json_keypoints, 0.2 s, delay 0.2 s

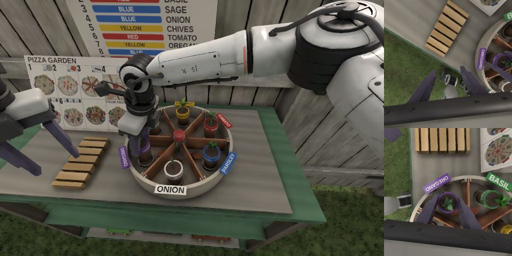R 473 130 124, 8 24 -97, 95 -32 0, 53. L 383 300 199, 0 0 -100, 52 -85 0, 69. Base. Head -5 46. Camera 150 -7 523, 69 -6 -72, -9 -100 0
{"right": {"points": [463.4, 101.8, 240.2, 438.8, 141.6, 123.9, 507.6, 118.7, 124.2]}, "left": {"points": [382.9, 300.6, 319.3, 406.2, 262.4, 199.4, 359.9, 338.0, 199.2]}, "base": [0.0, 0.0, 0.000], "head": [-0.088, 0.804]}

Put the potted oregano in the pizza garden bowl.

{"right": {"points": [463.2, 101.7, 223.6, 443.3, 139.9, 107.3, 502.7, 120.2, 107.5]}, "left": {"points": [383.1, 300.7, 319.4, 406.3, 262.6, 199.5, 360.1, 338.2, 199.2]}}
